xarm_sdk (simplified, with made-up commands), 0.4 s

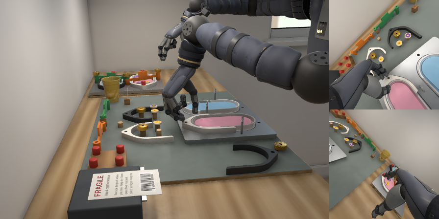R 519 -370 146, 0 1 -100, 97 26 0, 96, tips 15 -11 123, 24 104 125, 7 104 125, -10 40 66, -21 39 59. L 551 81 68, -38 1 -93, -92 7 38, 23, tips 15 -27 124, 24 -65 125, 6 -65 125, -10 -40 66, -22 -39 59. Base. Camera 682 869 360, -8 -94 -33, -99 10 -3
right.set_servo_cartesian([519.2, -370.4, 145.9, 179.8, -0.3, 105.2])
right.set_gripper_position(850)
right.move_thumb(15.0, -11.0, 123.4)
right.move_index(23.5, 104.0, 124.8)
right.move_middle(6.6, 104.3, 125.3)
right.move_ring(-10.0, 40.1, 66.0)
right.move_little(-21.5, 38.7, 59.3)
left.set_servo_cartesian([550.5, 81.0, 67.8, 158.0, -0.9, -94.2])
left.set_gripper_position(207)
left.move_thumb(15.0, -26.7, 124.1)
left.move_index(24.0, -65.3, 125.4)
left.move_middle(6.0, -64.9, 125.5)
left.move_ring(-10.1, -39.9, 66.1)
left.move_little(-21.5, -39.3, 59.4)
base.move(0.0, 0.0, 0.0)

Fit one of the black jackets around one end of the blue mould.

right.set_servo_cartesian([519.3, -370.3, 145.9, 179.8, -0.2, 105.1])
right.move_thumb(15.1, -11.0, 123.4)
right.move_index(23.5, 103.9, 124.8)
right.move_middle(6.6, 104.5, 125.3)
right.move_ring(-10.1, 40.4, 65.4)
right.move_little(-21.2, 38.6, 59.2)
left.set_servo_cartesian([527.8, 104.4, 67.6, 161.1, -4.6, -114.4])
left.set_gripper_position(134)
left.move_thumb(15.1, -30.2, 124.2)
left.move_index(24.0, -62.0, 125.4)
left.move_middle(6.0, -63.2, 125.3)
left.move_ring(-10.1, -40.9, 66.1)
left.move_little(-21.3, -39.3, 59.2)
base.move(-0.2, 0.0, 0.0)
